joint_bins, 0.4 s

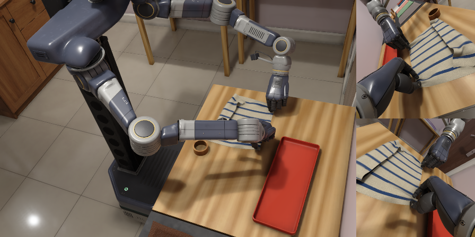R joints 26 76 -91 49 115 -63 -70, 600 -105 15, 0 1 -100, 14 99 1, 2, tips 15 33 124, 16 58 126, 6 43 74, -10 41 66, -21 39 59. L joints 18 75 -84 39 112 -69 -76, 610 76 16, 0 -1 -100, -3 100 -1, 0, tips 15 -36 124, 16 -57 126, 6 -44 74, -10 -40 66, -22 -39 60. Torso joints 504. Base. Camera 781 -857 1027, -37 57 -73, 91 38 -16

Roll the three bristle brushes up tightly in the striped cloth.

126 128 128 127 128 128 129 0 128 131 128 129 124 128 128 128 128 128 128 128 128 128 128 126 128 129 126 128 128 128 1 128 123 128 128 131 127 128 128 128 128 128 128 128 128 128 128 128 128 128
